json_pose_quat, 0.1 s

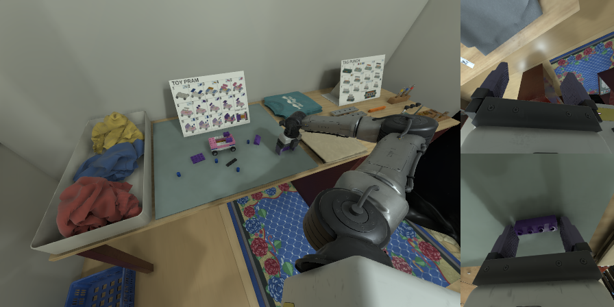R 126 -702 27, 0 0 -100, -73 -69 0, 76. L 366 446 307, 0 0 -100, 0 -100 0, 94. Head -69 47. Camera 189 -74 599, 25 -63 -73, -93 -36 0
{"right": {"position": [0.126, -0.702, 0.027], "rotation": [0.002, -0.918, 0.396, 0.001], "gripper": 0.076}, "left": {"position": [0.366, 0.446, 0.307], "rotation": [0.000, -1.000, 0.000, 0.000], "gripper": 0.094}, "head": [-1.198, 0.821]}

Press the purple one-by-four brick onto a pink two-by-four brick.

{"right": {"rotation": [-0.001, -0.918, 0.396, -0.002], "gripper": 0.054}}
